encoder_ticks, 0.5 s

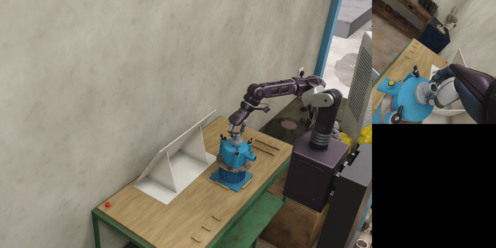R joints 115 59 -108 116 117 -54 -24, 424 -125 255, -1 -1 -100, 27 96 -1, 23, tips 13 21 104, 20 57 106, 5 57 105, -8 34 51, -18 34 46. Torso joints 739. Base. Camera -239 1192 1238, 49 -68 -54, -80 -60 5
3360,2724,815,3374,3380,1435,1772,23,13,21,104,20,57,106,5,57,105,-8,34,51,-18,34,46,739,0,0,2048

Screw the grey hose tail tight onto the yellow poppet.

3316,2630,832,3208,3607,1236,1270,3,13,28,104,20,51,105,5,53,105,-8,34,55,-17,33,50,737,0,0,2048
